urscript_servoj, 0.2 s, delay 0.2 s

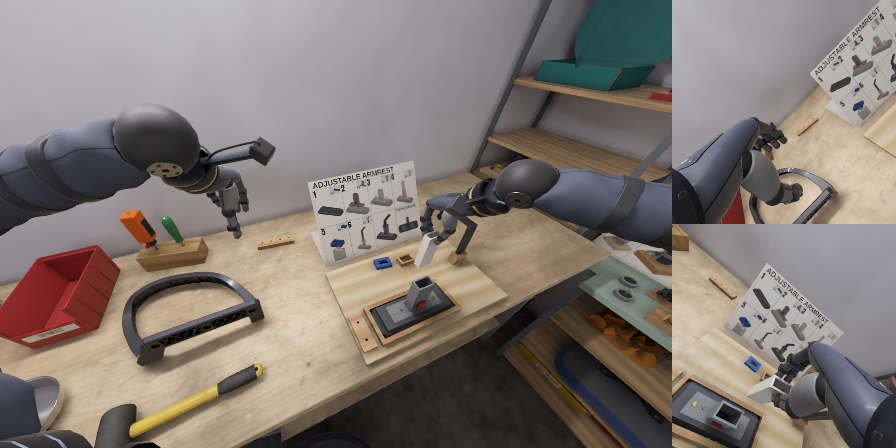R joints 108 54 -104 112 79 -54 35, 544 -168 277, 1 0 -100, 87 49 1, 15, tips 15 30 124, 24 60 126, 6 60 125, -10 43 56, -22 42 51. L joints 105 62 -79 131 74 -100 81, 452 247 359, 0 0 -100, -95 -31 0, 64, tips 15 -7 124, 21 -86 126, 4 -86 125, -13 -87 122, -28 -89 109. Torso joints 807. Base. Head 7 41. Camera 134 10 646, 75 10 -66, 13 -99 0
servoj([1.8802, 0.9392, -1.8155, 1.9583, 1.3818, -0.9467, 0.6026]) # right
rq_move(215) # right
set_thumb([0.015, 0.030, 0.124]) # right
set_index([0.024, 0.060, 0.126]) # right
set_middle([0.006, 0.060, 0.125]) # right
set_ring([-0.010, 0.043, 0.056]) # right
set_little([-0.022, 0.042, 0.051]) # right
servoj([1.8328, 1.0870, -1.3813, 2.2778, 1.2858, -1.7489, 1.4188]) # left
rq_move(84) # left
set_thumb([0.015, -0.007, 0.124]) # left
set_index([0.021, -0.086, 0.126]) # left
set_middle([0.004, -0.086, 0.125]) # left
set_ring([-0.013, -0.087, 0.122]) # left
set_little([-0.028, -0.089, 0.109]) # left
set_torso([0.807])
set_base([0.000, 0.000, 0.0000])
set_head([0.1294, 0.7194])

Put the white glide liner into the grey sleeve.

servoj([1.9375, 1.0251, -1.8089, 2.1399, 1.3734, -1.0121, 0.6956]) # right
rq_move(254) # right
set_thumb([0.017, 0.045, 0.119]) # right
set_index([0.023, 0.051, 0.123]) # right
set_middle([0.006, 0.055, 0.123]) # right
set_ring([-0.010, 0.042, 0.056]) # right
set_little([-0.021, 0.042, 0.051]) # right
servoj([1.8584, 1.0879, -1.4124, 2.2752, 1.2896, -1.7355, 1.4215]) # left
rq_move(83) # left
set_index([0.021, -0.087, 0.126]) # left
set_middle([0.004, -0.086, 0.126]) # left
set_ring([-0.012, -0.087, 0.122]) # left
set_base([0.000, 0.000, 0.0003])
